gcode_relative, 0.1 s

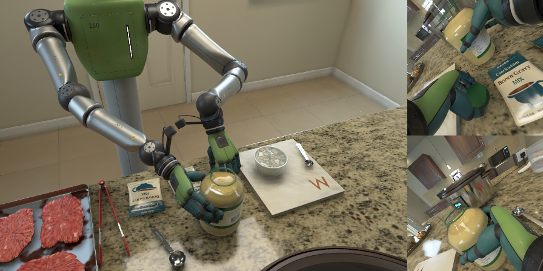R 788 199 99, 34 88 -33, 94 -34 6, 96, tips 16 -15 122, 20 110 122, 2 104 126, -13 104 122, -28 95 107. L 637 250 17, 0 -1 -100, -98 -18 0, 57, tips 15 -12 124, 21 -84 125, 3 -84 125, -12 -77 122, -27 -79 109. Camera 1279 10 693, -76 23 -61, 29 96 0

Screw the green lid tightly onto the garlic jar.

T1 G91 G1 X0.0 Y0.0 Z0.0 A0.0 B0.0 C0.0 S91.8
T2 G91 G1 X0.0 Y0.0 Z0.0 A0.0 B0.0 C0.0 S42.1
